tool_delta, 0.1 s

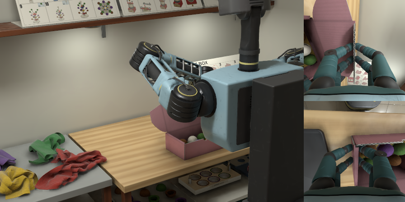R 275 769 1788, -12 99 -7, -85 -13 -51, 3, tips 18 -9 130, 19 10 130, -19 11 130, -19 -8 130. L 98 598 1815, -43 57 70, -29 -82 48, 0, tips 18 6 130, 19 -6 130, -19 -6 130, -19 6 130. Base. Camera 827, -1 32 95, 100 3 0

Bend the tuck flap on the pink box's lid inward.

R500500501500500500497t500525485i500464474m500464474r500535474 L500490511501501500500t500474484i500534474m500535474r500465473 B500500500
